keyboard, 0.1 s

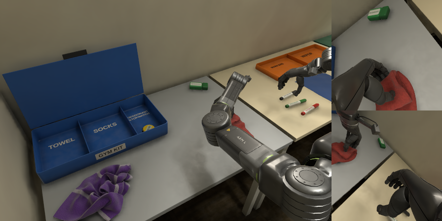R 563 624 888, 0 100 0, -64 0 77, 60, tips 15 9 124, 21 84 125, 4 84 125, -13 85 121, -28 86 109. L 284 754 868, 22 94 -25, 62 -33 -71, 39, tips 15 -19 124, 21 -74 125, 4 -73 126, -12 -75 121, -28 -75 109. Base. Camera 777, -2 64 77, 100 3 0

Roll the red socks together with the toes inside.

L> d1 s1 k1 l1 x9 index 0 2 0 middle 0 2 0 ring 0 2 0 little 0 1 0
